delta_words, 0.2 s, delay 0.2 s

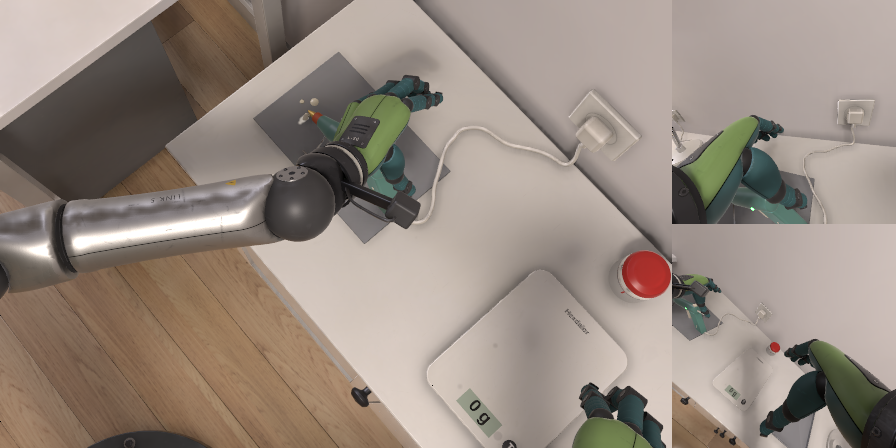R 183 605 -41, 0 100 0, 62 0 78, 96, tips 15 -12 123, 21 106 124, 4 106 125, -13 107 122, -28 104 102. L 107 816 301, 52 85 10, -24 25 -94, 96, tips 15 9 123, 21 -106 124, 4 -106 125, -13 -107 122, -28 -104 102. Camera 1762, 1 97 24, 100 -1 0

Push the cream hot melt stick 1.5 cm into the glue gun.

R right 0 L left 6 up 29 near 31 tipaway 0t499502500i500500500m500500500
